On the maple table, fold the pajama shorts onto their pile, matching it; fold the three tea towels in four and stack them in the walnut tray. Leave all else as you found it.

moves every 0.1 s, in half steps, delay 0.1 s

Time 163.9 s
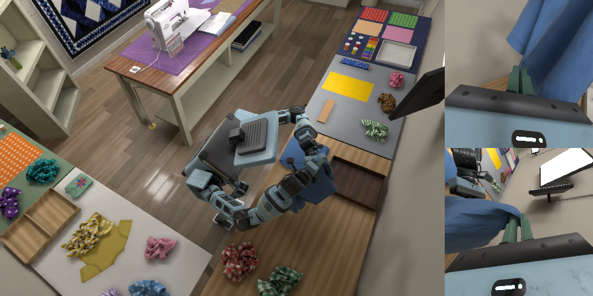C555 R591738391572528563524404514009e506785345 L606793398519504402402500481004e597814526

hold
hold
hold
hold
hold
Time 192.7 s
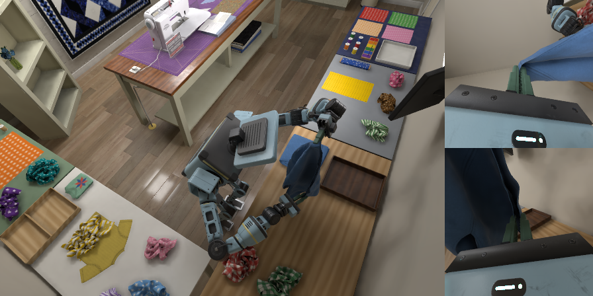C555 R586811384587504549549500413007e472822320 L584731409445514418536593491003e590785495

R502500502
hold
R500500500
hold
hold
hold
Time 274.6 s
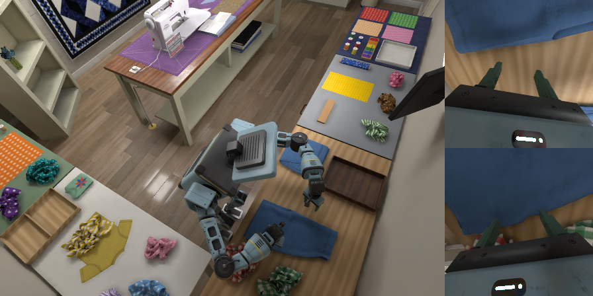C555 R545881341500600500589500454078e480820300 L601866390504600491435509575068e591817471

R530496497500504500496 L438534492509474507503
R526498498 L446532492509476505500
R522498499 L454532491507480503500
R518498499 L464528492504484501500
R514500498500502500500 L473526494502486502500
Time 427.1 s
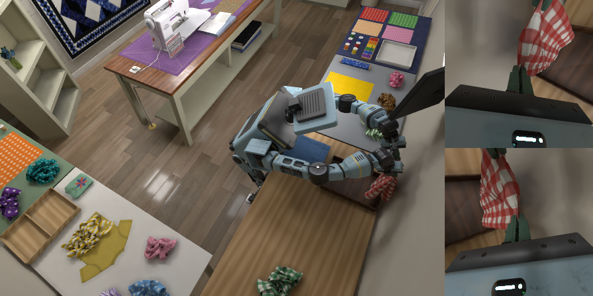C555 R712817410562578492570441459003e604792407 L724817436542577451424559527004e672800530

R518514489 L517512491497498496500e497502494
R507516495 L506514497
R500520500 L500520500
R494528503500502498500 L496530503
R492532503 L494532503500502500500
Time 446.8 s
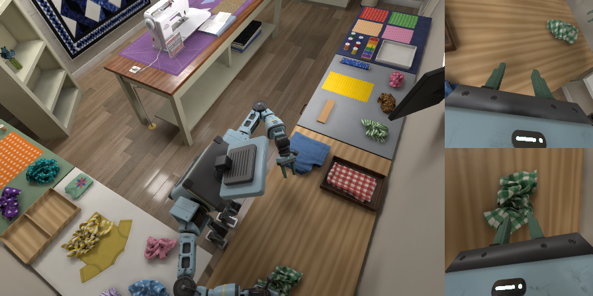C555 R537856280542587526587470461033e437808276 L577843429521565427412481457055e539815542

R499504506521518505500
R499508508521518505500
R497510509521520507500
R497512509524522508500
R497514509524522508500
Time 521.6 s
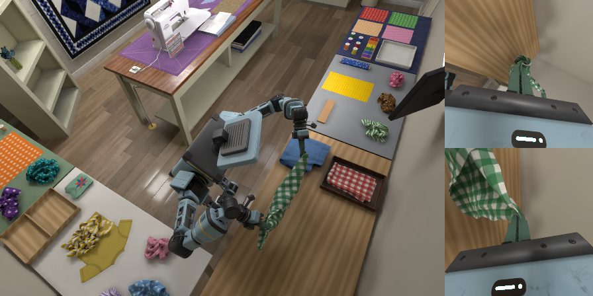C555 R532786336574564480562423483002e432793320 L587793436507565424514424436002e569800541

R517450520496492488500 L498522490490488516500
R517444520496492488500e515478508 L496524488490488516500
R518440521496492488500e516474510 L496528486489488518500
R520438523496492486500e518476509 L496528486487488520500
R522438523496492486500e524482508 L498530486487486520500
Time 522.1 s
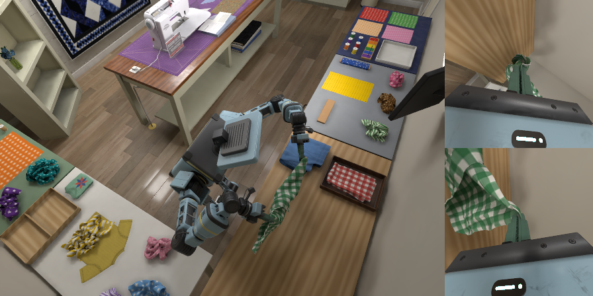C555 R536772341582555483554417490002e437787323 L586799433506559419532422446002e569805544

R522438523496492486500e534486509 L498528486487486522500
R520438523496492486500e534488509 L497528484487488522500
R520442525496492486500 L496526485487490522500
R518446525496494486500 L496524486489490520500
R518450523498494486500 L496524488489490520500
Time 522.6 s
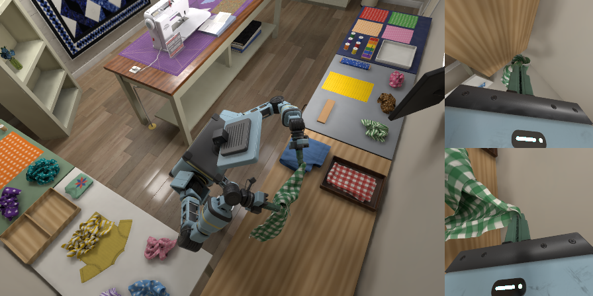C555 R542756348589545488545411497002e445783325 L585807429505550414553425460002e568810546

R518452525498494488500 L496524488489490520500
R520454525498494490500 L496524486489492522500
R521452531498494488500 L496524486488492524500
R523452533500494488500 L496524485486490525500
R524450535500494488500 L494526485486490527500
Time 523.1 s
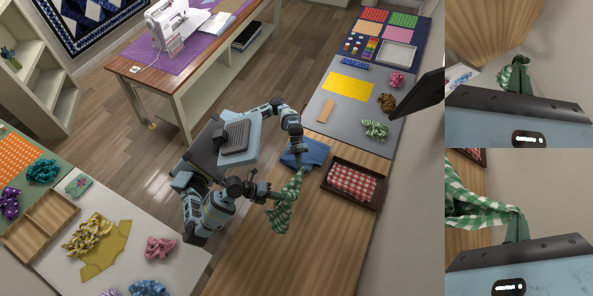C555 R548743355593535492535406501002e451778329 L584813425503541409571435473002e568815547

R524450539498494486500 L494526485484492529500
R526450538498494486500 L496526485484494529500e498514502
R526452538500494488500e540488522 L496526485486494529500e500514500
R524454537500494488500e540490524 L494524485486494527500
R524460535500494488500 L494526485488494526500
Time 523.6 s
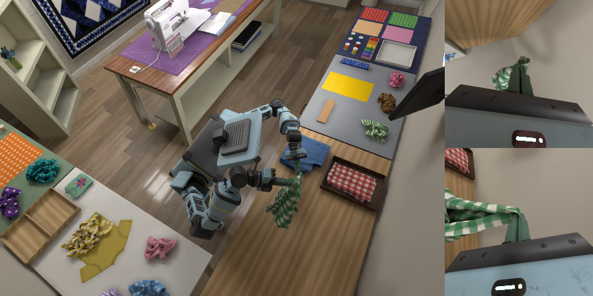C555 R554730364597525497525403503002e459774334 L583820421501530405586451485002e568819548

R521458533500496488500 L496522486488496524500
R519462529500496490500 L496516488489496522500
R516470524501496492500 L496516490491496520500
R513476520499496494500 L496514490492498515500
R508484515499498494500 L497510492494500511500
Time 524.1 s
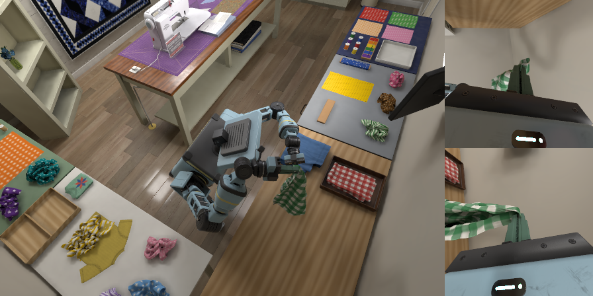C555 R560720373599516501515401503002e466770341 L581826418499520402595471493002e568825547

R506490509 L499506496497500507510
R503494504 L500502500499500504509
L500500500
hold
L500500500500500498521
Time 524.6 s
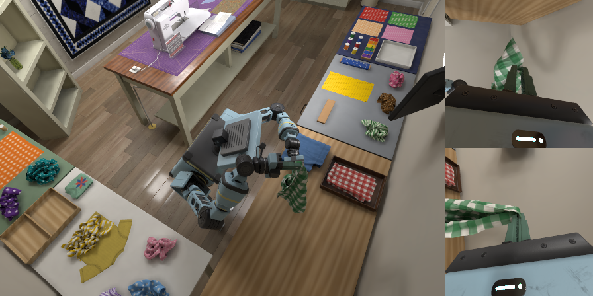C555 R561718375599514502514401504002e467769342 L581827417498517402597475494011e568827546

hold
hold
hold
L500500500500500500513
hold
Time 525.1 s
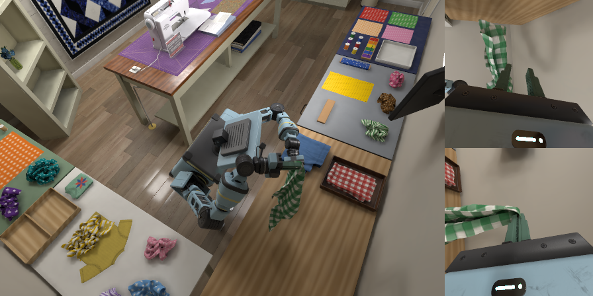C555 R561718375599514502514401504002e467769342 L581827417498517401596474494039e568827546

hold
hold
L500500502500500502503
L499502508
R500498502 L499506518501500504503
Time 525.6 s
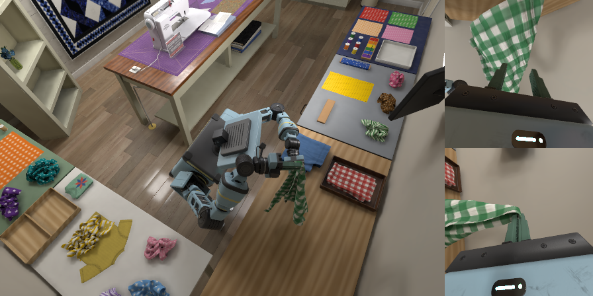C555 R561718375599514502514401504002e467769342 L581827417498517401597475494048e568827546

R503498506500498500500 L501512534499500508500
R503496508 L503514546498502511500
R503496506500496498500 L503518554498502512500
R503496506 L501520559498502512504
R503498504502498498500 L501520557498502512500
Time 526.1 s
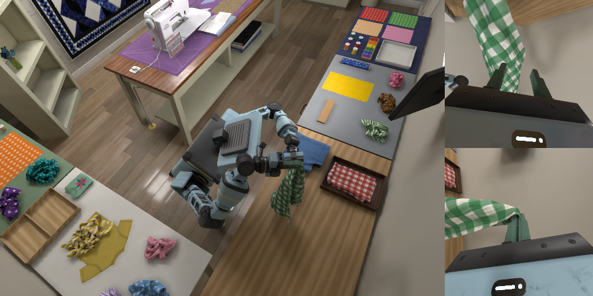C555 R562717376599513503513401504002e467769342 L582830427496516401598482493051e563831555

R501496506 L502518550498502511500
R501498504500498498500 L502514538499502508500
R502498502 L502508524499500506500
L502504512
hold
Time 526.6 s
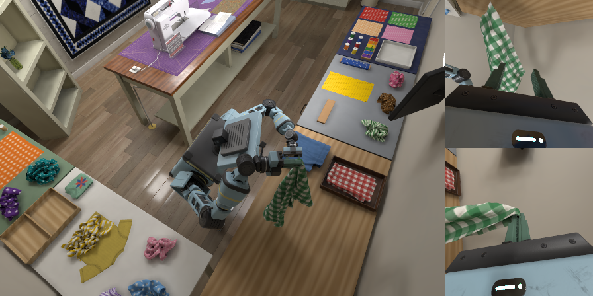C555 R562717377599512505512401504002e468769343 L582834439494514401599491492055e555834564

hold
hold
hold
hold
hold
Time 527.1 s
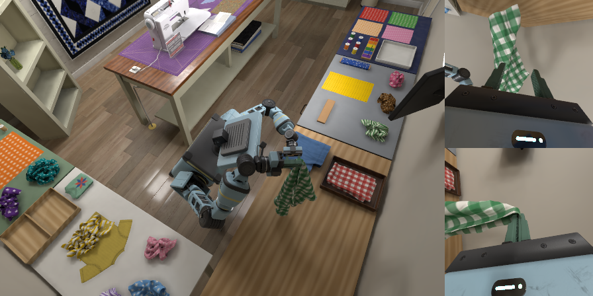C555 R562717377599512505512401504002e468769343 L582834439494514401599491492055e555834564

hold
hold
hold
hold
hold
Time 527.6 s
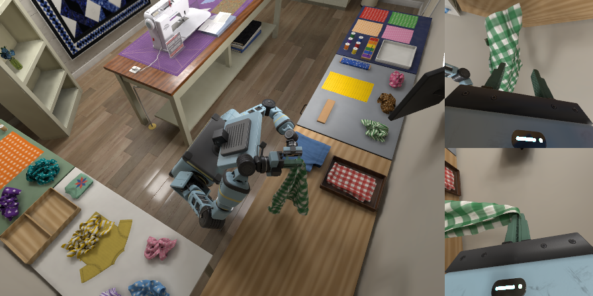C555 R562717377599512505512401504002e468769343 L582834439494514401599491492055e555834564

hold
hold
hold
hold
hold
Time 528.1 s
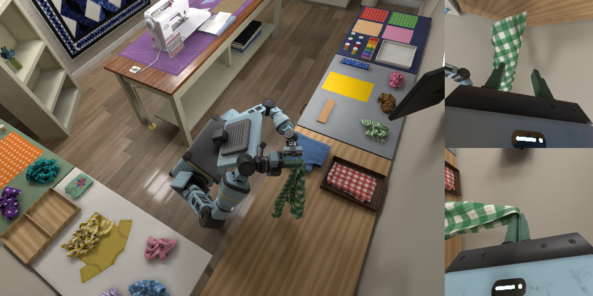C555 R562717377599512505512401504002e468769343 L582834439494514401599491492055e555834564

hold
hold
hold
hold
hold
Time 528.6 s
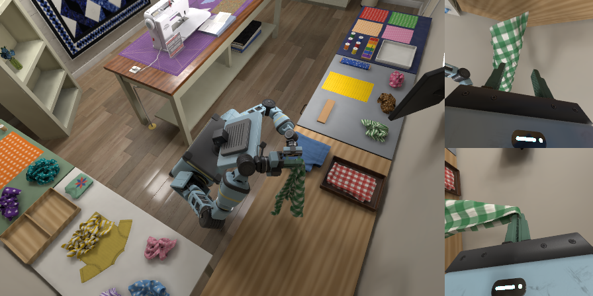C555 R562717377599512505512401504002e468769343 L582834439494514401599491492055e555834564

hold
hold
hold
hold
hold
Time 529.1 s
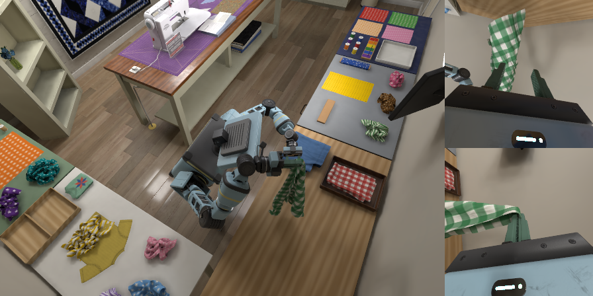C555 R562717377599512505512401504002e468769343 L582834439494514401599491492055e555834564

hold
hold
hold
hold
hold
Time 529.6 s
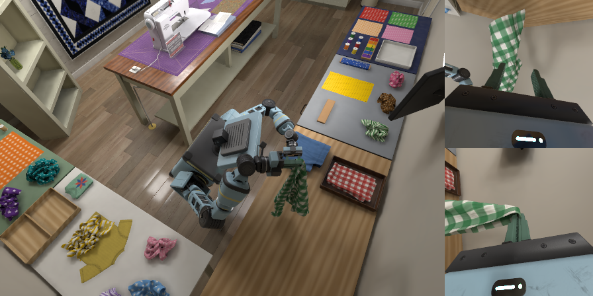C555 R562717377599512505512401504002e468769343 L582834439494514401599491492055e555834564

hold
hold
hold
hold
hold
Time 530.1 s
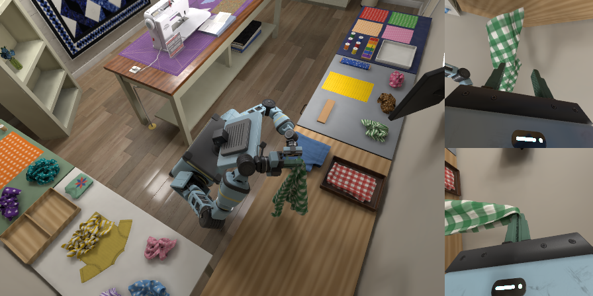C555 R562717377599512505512401504002e468769343 L582834439494514401599491492055e555834564

hold
hold
hold
hold
hold
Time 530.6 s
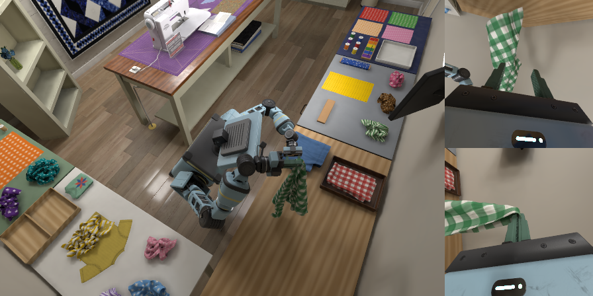C555 R562717377599512505512401504002e468769343 L582834439494514401599491492055e555834564

hold
hold
hold
hold
hold
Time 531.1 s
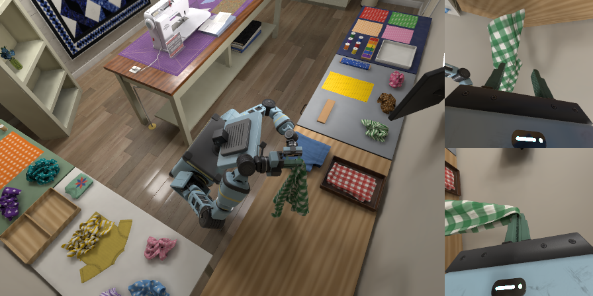C555 R562717377599512505512401504002e468769343 L582834439494514401599491492055e555834564

hold
hold
hold
hold
hold
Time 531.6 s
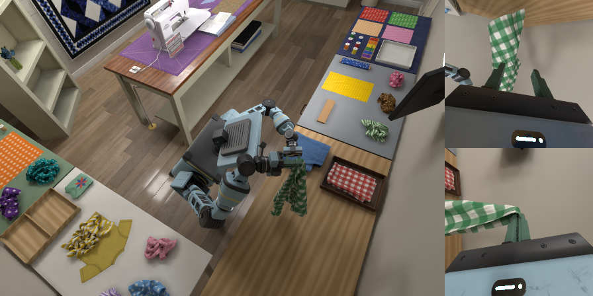C555 R562717377599512505512401504002e468769343 L582834439494514401599491492055e555834564

hold
hold
hold
hold
hold
hold
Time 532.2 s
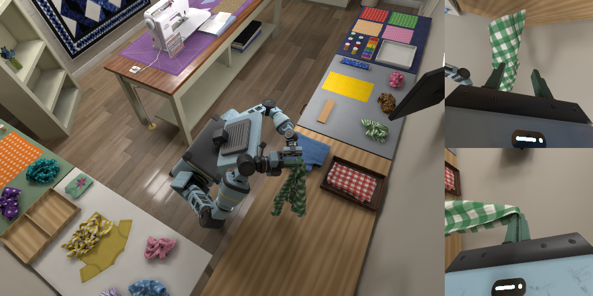C555 R562717377599512505512401504002e468769343 L582834439494514401599491492055e555834564

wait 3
R500500500500502502500 L495500497
R504500499500504502500 L493500493
R508500499501508504500 L488502486
R510502498501512506500 L482502479500498502500
R512502498501516506500e516486522 L477502471500496502500
R515500496501520506500e524490526 L474504466498496502500
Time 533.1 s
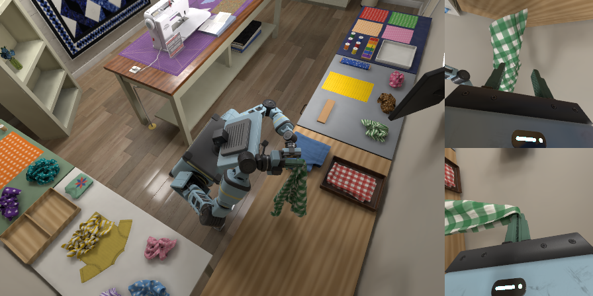C555 R564717377599515500515401503002e469767345 L580835436494514401599492493055e556833563

R517500495501524506500 L472504462498496502500
R519502495501524506500 L470504462498496502497
R514500498500518502500 L475502470
R508500499500512500500 L483500480500498500500
R506500497500510500500e512498512 L488502486
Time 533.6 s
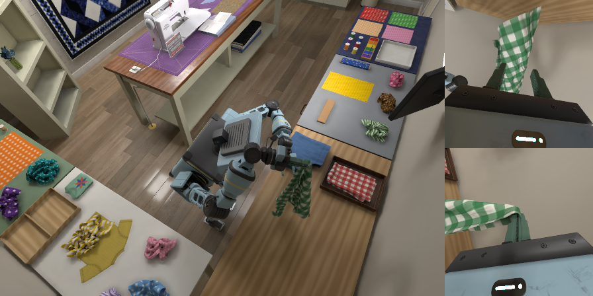C555 R568717376596520481520402499002e474763353 L572836427497513401600493496052e561829557

R506500497500510500500e516500514 L488500486
R508500499500508502500e514500514 L481498483498502502500e516452483
R508500499500508502500e512498514 L483500484498500502500e515434479
R510500496500514500500e511494518 L484504478500496502500e519422469
R515500496498522498500 L479506467500494502500e524426450
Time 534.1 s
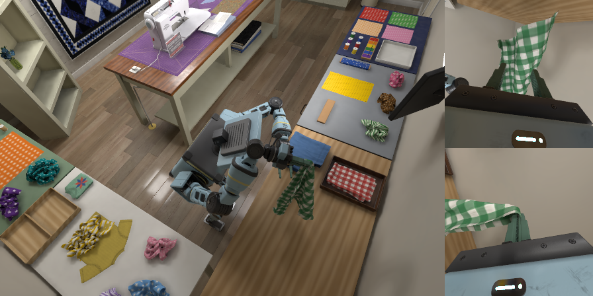C555 R570717375594521473521402497002e477762356 L568835422497512401600494497052e565818553

R518500497497526496500 L471508460500494502500
R518498497497526496500 L469508458500494502500
R517498495497526494500 L469506460500494502500
R515498496497524494500 L470504464500494500500
R512498498497518494500 L475504468498496500500
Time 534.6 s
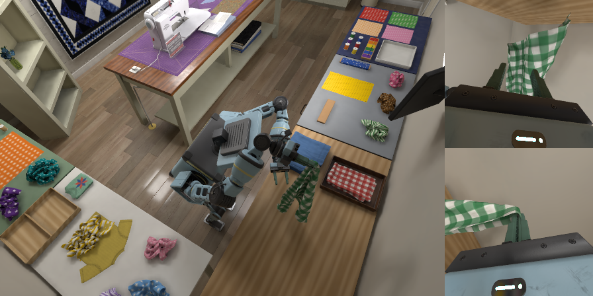C555 R574717374586518452517402495002e481759365 L561837412503511401600496502052e571802538

R510498498497514494500 L479502473
R508500497497512494500 L483502480500498502500
R506500499499508496500 L488500486
R502498500500504498500
L497500496
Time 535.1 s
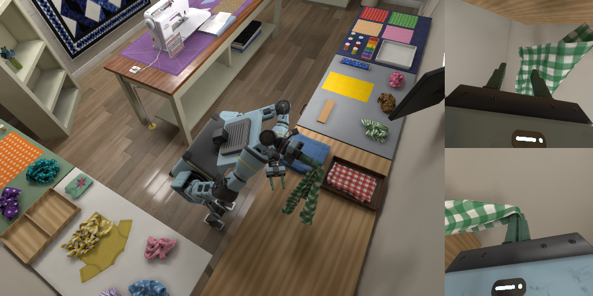C555 R577717373579513441512401495002e484758371 L556838405505511401600497505052e573798527

hold
L500500500
hold
hold
hold
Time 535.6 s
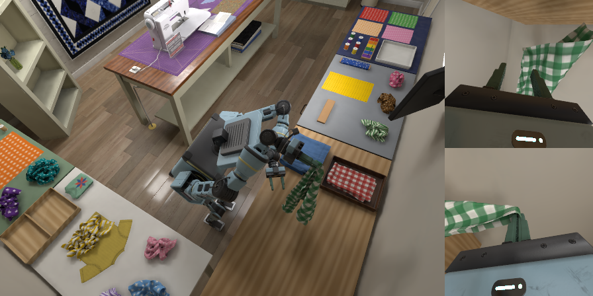C555 R577717373579512440512401495002e484758371 L555838405505511401600497505052e573798526

hold
hold
hold
hold
hold
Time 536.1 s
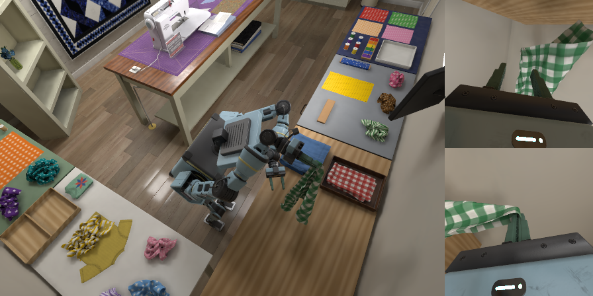C555 R577717373579512440512401495002e484758371 L555838405505511401600497505052e573798526

hold
hold
hold
hold
hold
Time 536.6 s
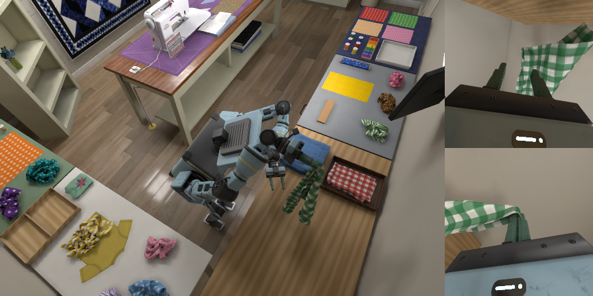C555 R577717373579512440512401495002e484758371 L555838405505511401600497505052e573798526

hold
hold
hold
hold
hold
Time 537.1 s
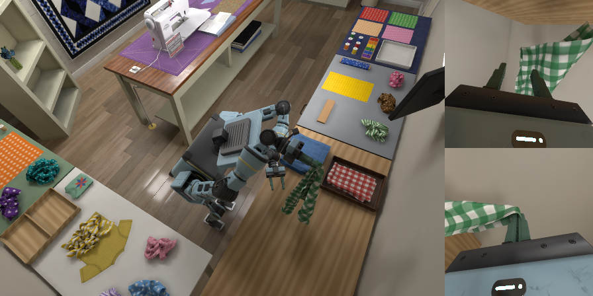C555 R577717373579512440512401495002e484758371 L555838405505511401600497505052e573798526

hold
hold
hold
hold
hold
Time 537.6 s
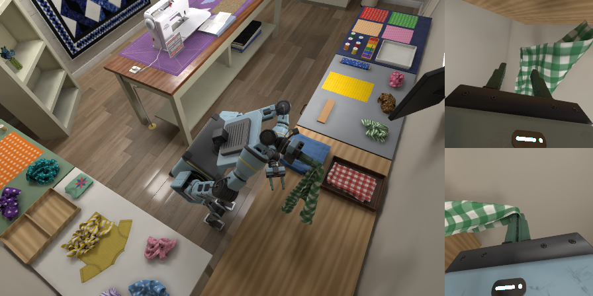C555 R577717373579512440512401495002e484758371 L555838405505511401600497505052e573798526

hold
hold
hold
hold
hold
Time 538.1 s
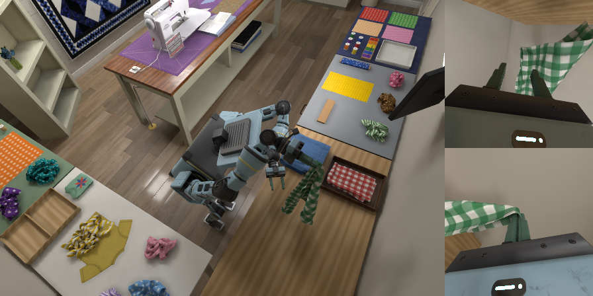C555 R577717373579512440512401495002e484758371 L555838405505511401600497505052e573798526

hold
hold
hold
hold
hold
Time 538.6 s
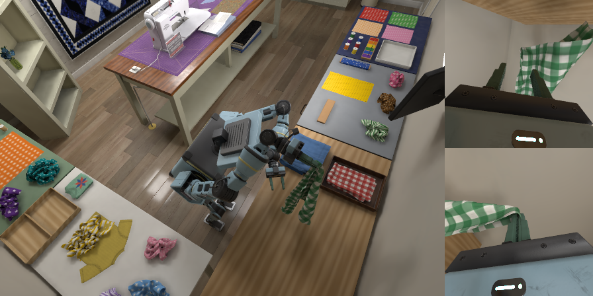C555 R577717373579512440512401495002e484758371 L555838405505511401600497505052e573798526

L499502496498496500497
L500504490498492500495
L501506480500488500500
L502508473498484502500
L503508467496482503500e504494439
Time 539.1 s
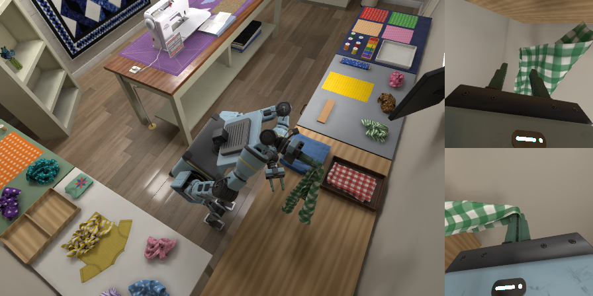C555 R577717373579512440512401495002e484758371 L556838403510510401599497510047e573797522

L504510463496480503495e503498431
L504510461496480501500e501502427
L502508461496482501500
L502506463496486501500
L505504465496492501497
